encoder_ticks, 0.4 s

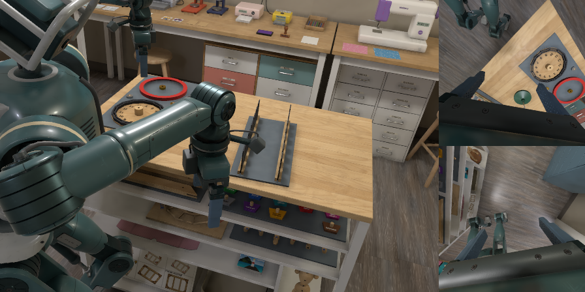R joints -7 119 26 116 -57 91 -145, 343 -337 313, 0 0 -100, 0 -100 0, 110. L joints 3 117 22 125 -54 93 -140, 299 321 315, 0 0 -100, 0 100 0, 110. Torso joints 373. Base. Camera 171 -908 835, 26 79 -55, 96 -27 7
1967,3404,2339,3370,1404,3086,399,110,2085,3377,2294,3471,1434,3106,461,110,373,0,0,2048

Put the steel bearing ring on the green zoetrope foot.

1966,3404,2338,3368,1404,3085,397,110,2081,3380,2296,3470,1435,3104,461,110,373,-23,55,1927
